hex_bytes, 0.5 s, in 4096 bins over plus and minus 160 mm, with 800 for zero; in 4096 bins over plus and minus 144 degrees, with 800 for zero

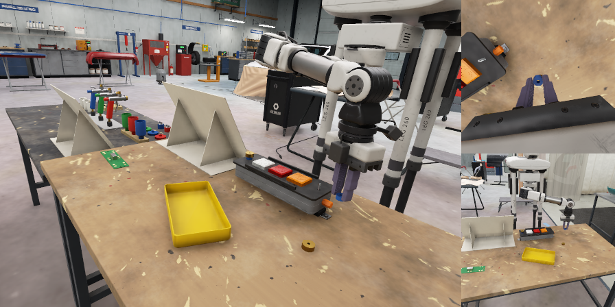R 255 270 515, 0 100 1, 40 1 -92, 19. Base. Camera 407, 2 36 93, 100 -6 0

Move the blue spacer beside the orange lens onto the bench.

6CCB07AC68007FFA14E0A800800800
